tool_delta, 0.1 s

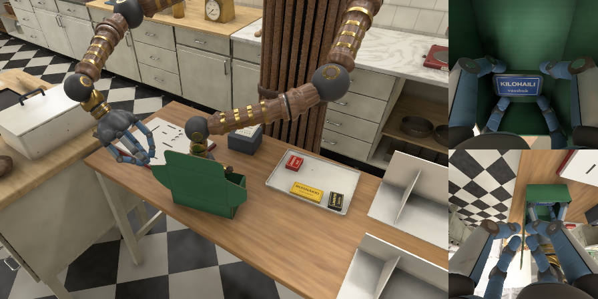R -276 647 736, 57 79 -22, 77 -44 46, 20, tips 0 -20 179, 20 0 179, 0 19 179, -20 0 179. L -115 838 766, -6 100 2, 42 4 -90, 91, tips 0 55 178, 56 0 179, 0 -56 179, -55 0 179. Base. Camera 863, -2 65 76, 100 3 0

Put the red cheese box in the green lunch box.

Ri500500500m500500500r500500500 L499500489500500500501t500500500i500500500m499500500r500499500 B500500500
